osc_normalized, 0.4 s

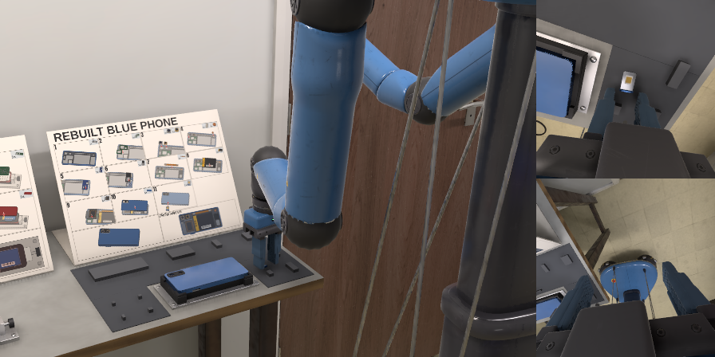R 634 -67 255, 0 0 -100, 0 -100 0, 94. L 433 161 25, 0 0 -100, 31 -95 0, 29. Base. Camera -828 669 764, 86 -35 -37, -36 -93 3

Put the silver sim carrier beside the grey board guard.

[0.000, 0.000, 0.000, 0.000, 0.000, 0.000, -1.00, -0.001, 0.002, -0.069, 0.000, 0.000, 0.000, 0.37, 0.000, 0.000, 0.000]
